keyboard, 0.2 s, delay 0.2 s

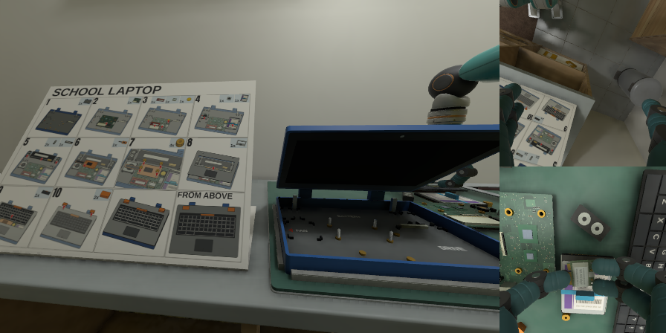R 452 119 396, 1 100 -1, 0 1 100, 20, tips 0 -21 130, 12 17 131, -12 17 131. L -400 -76 79, 0 100 0, -97 0 -25, 126, tips 0 75 145, 12 -74 147, -12 -74 147. Base. Camera 165, 0 18 98, 100 0 0

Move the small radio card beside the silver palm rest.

R> d45 f1 s13 e2 x15
